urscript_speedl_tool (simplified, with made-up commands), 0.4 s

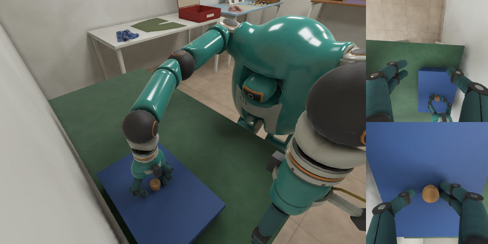R -98 492 281, -1 100 -1, 74 1 68, 49, tips 0 -32 145, 12 35 147, -12 35 147. L 148 331 129, 0 100 0, -75 0 -67, 79, tips 0 49 145, 12 -48 147, -12 -48 147. Base. Camera 1375, -1 66 75, 100 2 0

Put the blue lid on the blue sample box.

right: speedl(in_tool([0.030, 0.037, -0.155, 0.00, 0.00, 0.00]), a=5)
right: rq_move(94)
right: set_thumb([0.000, -0.032, 0.000])
right: set_index([0.000, 0.028, 0.000])
right: set_middle([0.000, 0.029, 0.000])
left: speedl(in_tool([0.000, 0.000, 0.000, 0.00, 0.00, 0.00]), a=5)
left: rq_move(94)
left: set_thumb([0.000, 0.000, 0.000])
left: set_index([0.000, 0.000, 0.000])
left: set_middle([0.000, 0.000, 0.000])
set_base([0.000, 0.000, 0.000])
